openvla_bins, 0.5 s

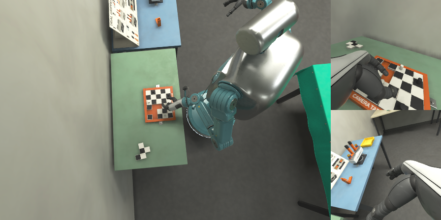R 382 -628 1318, -77 34 54, 1 -84 55, 96, tips 15 -12 123, 21 106 124, 4 106 125. L 2 -57 1381, -56 -33 76, 65 -74 16, 20, tips 15 -22 124, 15 -72 125, 7 -43 74. Base. Camera 1399, -1 -22 -98

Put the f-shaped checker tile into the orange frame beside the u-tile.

128 128 128 128 128 128 255 128 128 128 128 128 128 128 128 128 102 183 116 128 112 56 54 128 128 128 128 128 128 128 128 128 128 128 128
